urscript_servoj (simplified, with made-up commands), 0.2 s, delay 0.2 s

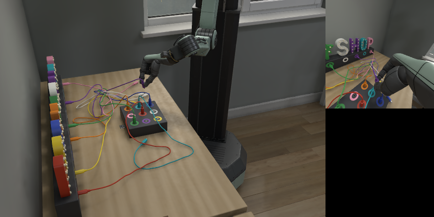R joints 4 11 100 -54 -109 109, 522 -219 186, 24 -35 -90, -60 -79 15, 0, tips 20 43 148, 22 69 151, 8 54 76, -14 52 67. Torso joints 737. Base. Camera 1710 186 840, -82 -22 -53, -26 97 -1
servoj([0.0703, 0.1899, 1.7507, -0.9477, -1.9106, 1.9096])
rq_move(255)
set_thumb([0.020, 0.043, 0.148])
set_index([0.022, 0.069, 0.151])
set_middle([0.008, 0.054, 0.076])
set_ring([-0.014, 0.052, 0.067])
set_torso([0.737])
set_base([0.000, 0.000, 0.0000])

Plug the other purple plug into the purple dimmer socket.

servoj([-0.0321, 0.3287, 1.4624, -0.8928, -1.8760, 2.3201])
set_thumb([0.021, 0.058, 0.144])
set_index([0.024, 0.051, 0.145])
set_base([0.000, 0.000, 0.0004])
